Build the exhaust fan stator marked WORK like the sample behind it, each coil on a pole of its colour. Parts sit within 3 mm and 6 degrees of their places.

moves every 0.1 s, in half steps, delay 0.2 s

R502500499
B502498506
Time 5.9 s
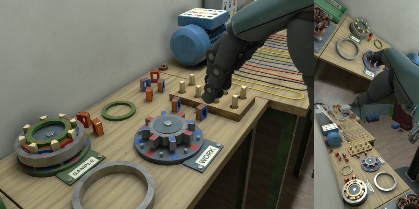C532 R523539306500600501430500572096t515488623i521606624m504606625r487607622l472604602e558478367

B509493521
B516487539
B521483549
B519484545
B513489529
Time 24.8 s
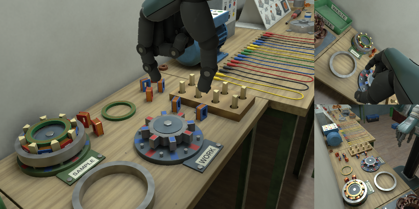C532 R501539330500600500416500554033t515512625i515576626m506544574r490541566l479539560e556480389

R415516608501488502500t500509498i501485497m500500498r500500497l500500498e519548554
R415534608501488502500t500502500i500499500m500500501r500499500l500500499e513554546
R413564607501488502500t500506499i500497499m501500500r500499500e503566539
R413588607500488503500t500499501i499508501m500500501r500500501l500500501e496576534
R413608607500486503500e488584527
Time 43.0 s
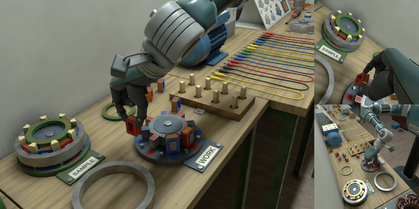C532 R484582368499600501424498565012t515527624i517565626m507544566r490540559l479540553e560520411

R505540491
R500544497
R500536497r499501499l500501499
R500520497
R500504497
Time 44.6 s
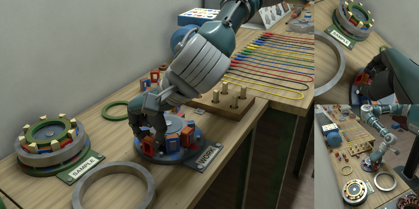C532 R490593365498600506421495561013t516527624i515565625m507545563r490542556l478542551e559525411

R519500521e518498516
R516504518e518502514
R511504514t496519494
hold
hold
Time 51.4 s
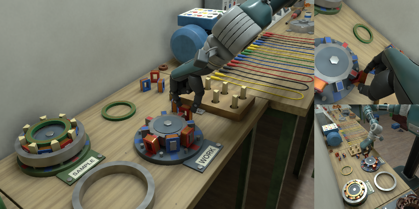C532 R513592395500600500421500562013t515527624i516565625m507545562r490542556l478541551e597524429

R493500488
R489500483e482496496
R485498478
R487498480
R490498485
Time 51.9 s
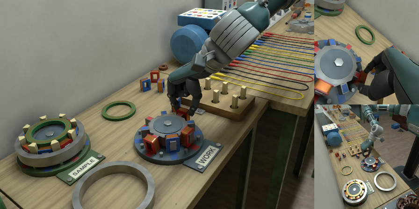C532 R511593392499600501421499562013t515527624i516565625m507545562r490542556l478541551e594525428

R495498491
R498498494
hold
hold
R499498496t501510498i501490498
R499494496t501500500i501500500
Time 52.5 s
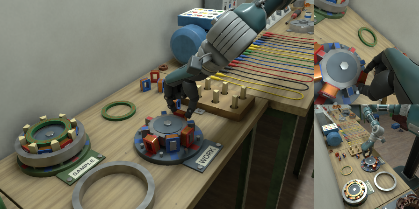C532 R510593390499600501421499562013t515527624i515565625m507545562r490542556l478541551e591524427

R499484496t500499500i500501500
R500470500500502500500t500498500i500501500
R498452514500512500500t500498500i500502500
R493444533500522500500t500499500m500499502r500500502l500499501
R486458567500542500500t500496500i500506500m500499506l500499503e503478500
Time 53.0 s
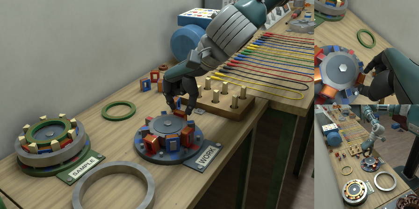C532 R509589390499600501422499563016t514525624i515567626m507545562r490542556l478541551e591523427

R482480596500562500500r500498506e489484496
R479496619500578500500m499500506r500499504l501499505
R476498628500584500500m499500506
R476502634500586500500t501499500m499500505r500500502
R476508631502584499500r500500502l500500502e445512482
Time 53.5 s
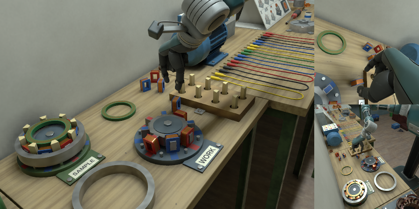C532 R505582412499600500459499591022t514521624i515573626m506544569r490541562l478540556e589519427

R480526613502574499500m500500502
R484540589503560500500r500500502l500500502
R491544556503538500500r500500502
R495534529503520500500l501500501
hold
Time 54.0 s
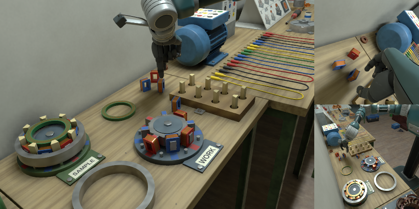C532 R500588440500600501521499598023t515520624i515574626m506543574r490541564l478539559e578523423

R500504500
R500500497500500500500r500499501
hold
hold
R500504497
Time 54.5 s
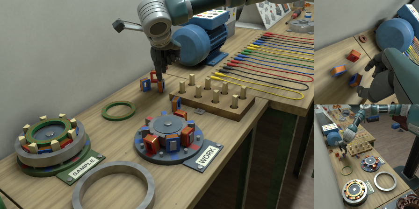C532 R500591443500600501526499597023t515520624i515573626m506543574r490540566l479539559e575526422

R500510497
R500518497
R500524497t500502500i500496500
R500522497t500505500i500494500
R500516497i500494499
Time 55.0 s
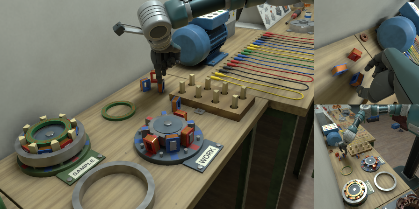C532 R500594443500600501526499597023t515520624i515573626m506543574r490540566l479539559e575527421

Rt500504500i500494499
Rt500504500i500494500
Rt500499500i500501500
Rt500506499i500494499m500500499r500500499
Rt501514496i502487496m500500497r500500497l500500497
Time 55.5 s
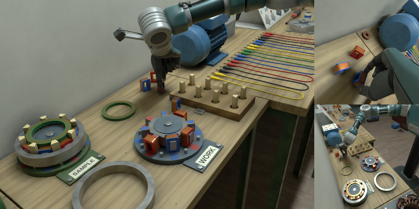C532 R500597443500600501526499597015t515525624i515567626m506543574r490540566l479539559e574529421

R502494496500498500500t501520494i502482494
R501486492500494500500m500500497r500500497l501500497
R501470482501480502500t502519495i503481494m500500497r500500497l501501498e517476509
R500456467501460502500m500500497l501501498
R500456452500440500500m500500497r500500497l500500498
R499474437500422500500m500500497r500500497l500500498
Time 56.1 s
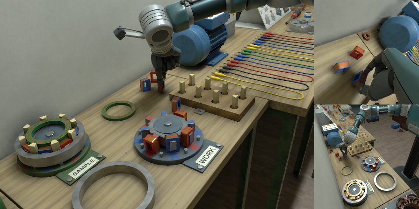C532 R500594441500600501520499598012t515527624i515565625m506543570r490540563l479540556e576528422

R498490430500412500500e556490519
R499496427500408500500m500500497r500501497l500501498e554490516
R497498426500408500500e555494515
R499500424500408500500e547498511
R499498424498408501500m500501498r500501499l500501499e546498510
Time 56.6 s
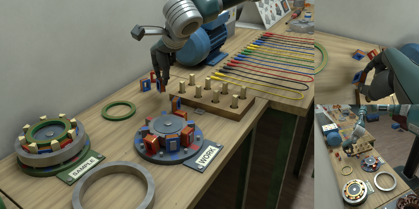C532 R499589427500600501457499590012t515527624i516565625m506543566r490540559l479540553e589522427

R499498427497408500500e536500507
R499500427499410498500e524498504
R498504430500412500500m500501499r500501499l500500499e511494501
R499508440498424501500
R498512456498442501500
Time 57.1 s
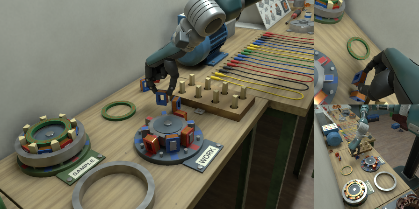C532 R499589409500600500405500532013t515527624i516565625m506544563r490541557l478542551e598521429

R498514471498464501500r500501499
R499510483500482500500
R499504493
R500500497
hold
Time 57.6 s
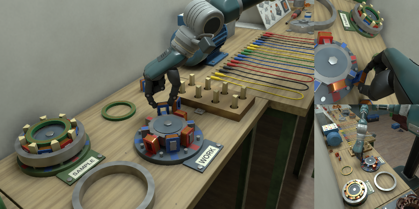C532 R499592399500600500401500488013t515527624i516565625m506545562r490542556l478542551e598522429

hold
R502502496
R501504494498502501500
R502504493
R501502494500502503500
R501502489501502502500
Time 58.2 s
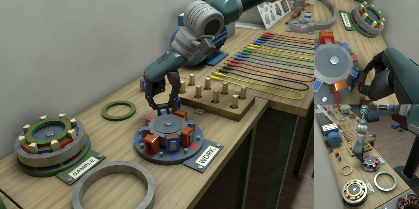C532 R499593399500600499401500489013t515527624i516565625m506545562r490543556l478542551e598522429

R502500483t503519495
R503500478
R503498475
R504500476
R502498480
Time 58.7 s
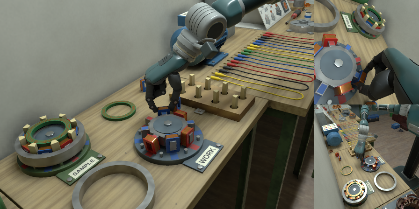C532 R499593396499600499401499490013t516527624i516565625m506545562r490543556l478542551e597523429

R502500486
hold
hold
R501498494
hold
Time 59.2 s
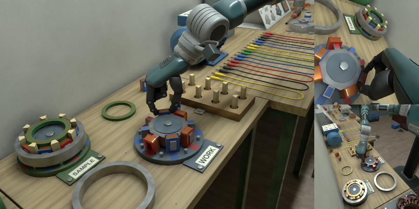C532 R499593393499600500401499490013t515527624i516566625m506545562r490543556l478542551e597523429

hold
hold
Rt502510498i501490498
R501494494t500501500i500499500
R501480494t500499500i500501500
R502462499t500499500i500501500
